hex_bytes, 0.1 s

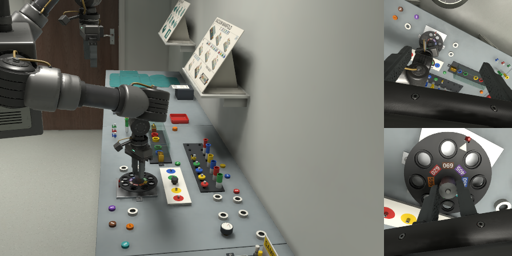R -157 739 1270, 0 100 0, -73 0 68, 27. L -328 305 1273, 0 100 0, -41 0 91, 110. Base. Camera 808, 3 39 92, 100 -7 0

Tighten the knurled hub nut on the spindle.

800800800800800800FF0800800800800800800000800800800
